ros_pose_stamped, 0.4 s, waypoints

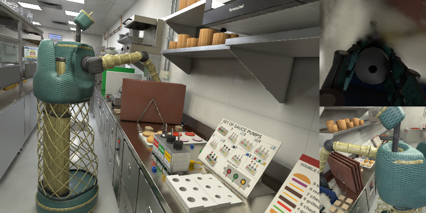R 850 -429 24, 1 0 -100, -80 60 -1, 52. Base. Camera -1089 -1663 544, 82 54 -19, 56 -82 11
pose: {position: {x: 0.8497, y: -0.4286, z: 0.0242}, orientation: {x: -0.445, y: 0.895, z: -0.002, w: 0.002}}
gripper: {position: 0.0524}
base: {forward: 0.0000, left: 0.0000, turn_left: 0.000}

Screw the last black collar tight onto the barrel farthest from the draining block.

pose: {position: {x: 0.8413, y: -0.4221, z: 0.0555}, orientation: {x: -0.446, y: 0.895, z: 0.002, w: 0.000}}
gripper: {position: 0.0396}
base: {forward: 0.0001, left: 0.0000, turn_left: -0.001}
